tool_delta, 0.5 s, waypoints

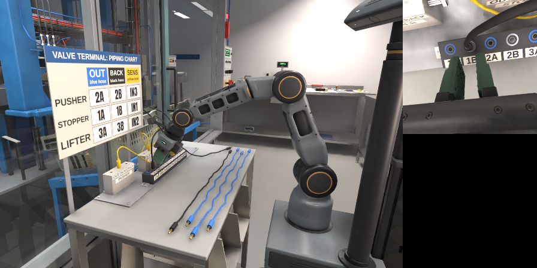R -145 318 856, -47 87 16, 33 0 95, 19. Base. Camera 408, 0 26 97, 100 -1 0

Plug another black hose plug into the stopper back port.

R482545348508463481500 B500500500
